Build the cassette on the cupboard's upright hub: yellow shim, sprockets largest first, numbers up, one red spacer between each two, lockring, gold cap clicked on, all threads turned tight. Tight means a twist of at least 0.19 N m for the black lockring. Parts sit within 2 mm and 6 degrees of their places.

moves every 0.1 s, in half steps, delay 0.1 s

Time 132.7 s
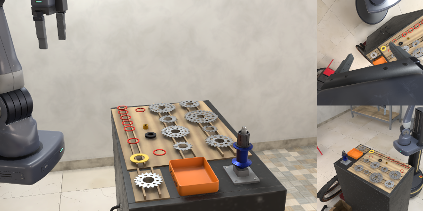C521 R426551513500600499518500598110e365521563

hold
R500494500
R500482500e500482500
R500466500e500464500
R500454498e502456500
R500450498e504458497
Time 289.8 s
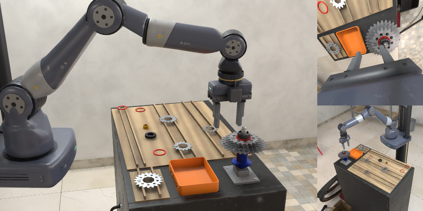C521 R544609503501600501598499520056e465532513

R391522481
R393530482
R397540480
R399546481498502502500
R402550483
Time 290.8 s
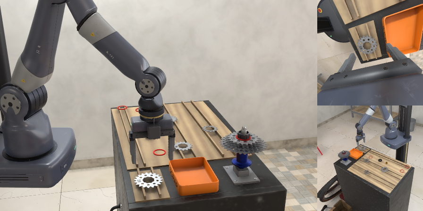C521 R491635494500600500598500517095e439513509

R485542497
R494528499
R498514500
R500506500
R500502498
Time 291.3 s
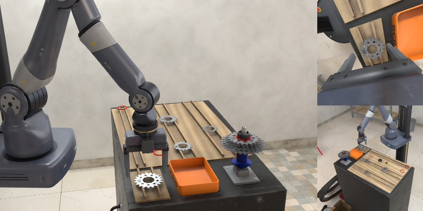C521 R489642494500600500598500517095e443515507

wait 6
R500500500
hold
hold
hold
R502504500
R504508497
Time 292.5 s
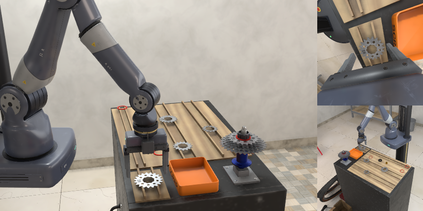C521 R489643493500600500598500517095e444516507

R503516495
R503520495
R504518497
R502512498
hold
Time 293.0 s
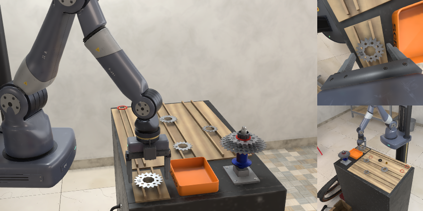C521 R491648493500600500598500517095e448518506

hold
R498500500500500500476
hold
hold
hold
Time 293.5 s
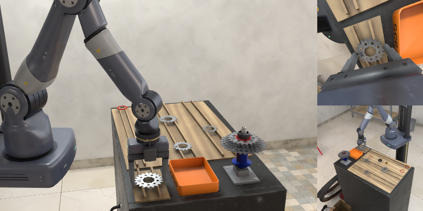C521 R491648493500600500598500517081e448518506

R498498500
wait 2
R500482500
R502464500
R514442501
R529428505
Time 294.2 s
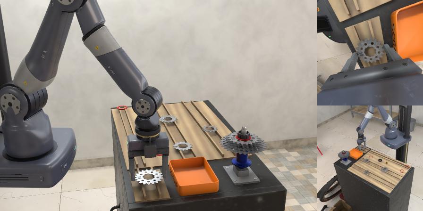C521 R491643493500600500598500517081e443515507

R555426511
R574434515
R584438518
R588440517
R588442517
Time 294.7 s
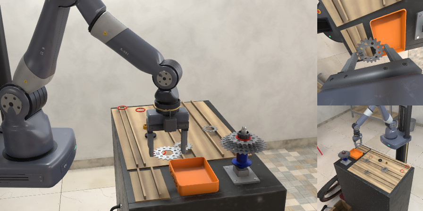C521 R509624496500600500598500517081e445515511

R588446515
R590452516
R595460518
R599468521
R601476519
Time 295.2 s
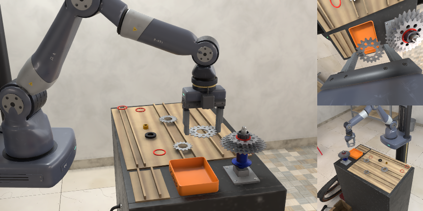C521 R534611501499600500598501517081e458525512

R601482519
R597486517
R571500514
R544514508
R521520502
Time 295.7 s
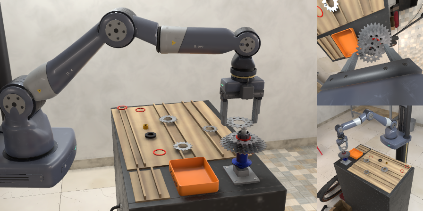C521 R558609505499600500598501517081e475545514

R506522499
R498516498
R498510500
R498506500
hold
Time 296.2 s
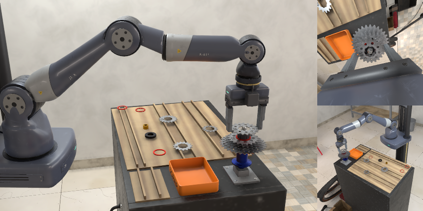C521 R560614505500600500598500517081e476547514

R498500498
hold
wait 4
R498502500
R496504501
R496508501
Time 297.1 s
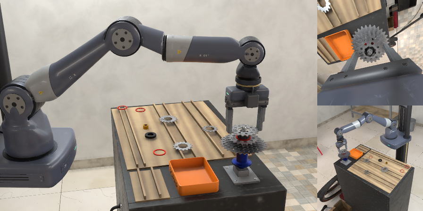C521 R560615505500600500598500517081e476547514

R498508500
R498508498500502500500
R498508498
R498508498
R498510500
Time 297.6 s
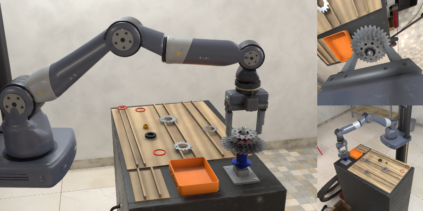C521 R559617505500600500599500517081e476548514

R498510500
hold
R498502498
hold
hold
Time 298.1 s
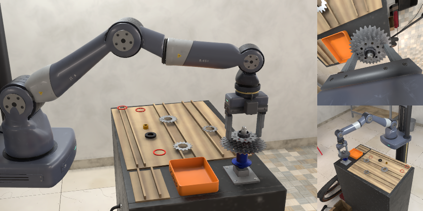C521 R560620505500600500599500517081e477548514

hold
hold
R498498500500500500514
hold
hold
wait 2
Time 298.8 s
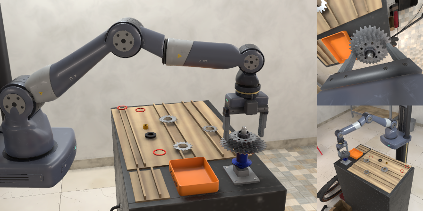C521 R560619505500600500599500517095e477548514

hold
R498482498
R496464501500500500461
R489448508
R481444520
R463466543
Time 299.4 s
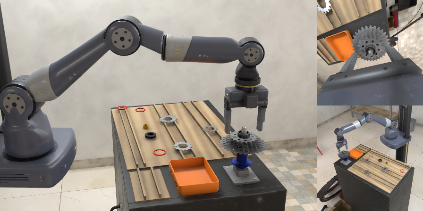C521 R558612507500600500599500517077e474544515

R447494566500498500500
R435508581
R431512583
R431514583
R431514583
